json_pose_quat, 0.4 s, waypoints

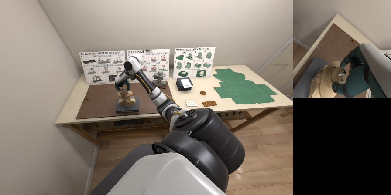R 491 -279 214, -1 0 -100, 65 76 0, 25, tips 15 17 124, 15 70 126, 6 44 67, -10 41 59, -21 41 53. Base. Head -45 50. Camera 46 -59 694, 45 -45 -77, -71 -71 0
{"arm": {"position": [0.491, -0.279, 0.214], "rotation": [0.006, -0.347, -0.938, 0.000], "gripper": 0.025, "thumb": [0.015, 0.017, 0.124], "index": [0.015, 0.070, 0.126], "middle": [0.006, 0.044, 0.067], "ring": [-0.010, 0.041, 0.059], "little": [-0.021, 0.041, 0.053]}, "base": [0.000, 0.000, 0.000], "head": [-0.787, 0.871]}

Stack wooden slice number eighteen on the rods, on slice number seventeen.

{"arm": {"position": [0.491, -0.280, 0.213], "gripper": 0.031, "thumb": [0.015, 0.013, 0.124], "index": [0.015, 0.074, 0.126], "middle": [0.006, 0.044, 0.066]}, "base": [0.000, 0.000, -0.001], "head": [-0.786, 0.872]}
